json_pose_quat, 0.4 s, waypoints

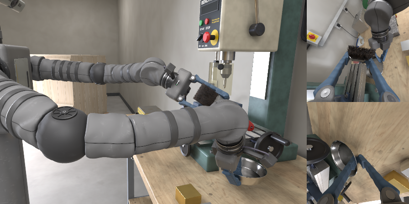R 724 -418 67, 43 33 -84, -67 -51 -54, 3. L 693 -351 272, 59 -73 -35, -55 -5 -83, 49. Camera 320 -916 418, 28 94 -21, 96 -29 1
{"right": {"position": [0.724, -0.418, 0.067], "rotation": [0.254, -0.859, 0.427, -0.124], "gripper": 0.003}, "left": {"position": [0.693, -0.351, 0.272], "rotation": [0.061, -0.450, 0.686, -0.568], "gripper": 0.049}}

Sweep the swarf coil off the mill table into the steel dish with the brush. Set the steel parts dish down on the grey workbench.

{"right": {"position": [0.745, -0.432, 0.068], "rotation": [0.259, -0.867, 0.407, -0.122], "gripper": 0.000}, "left": {"position": [0.708, -0.366, 0.260], "rotation": [0.064, -0.448, 0.687, -0.569], "gripper": 0.025}}
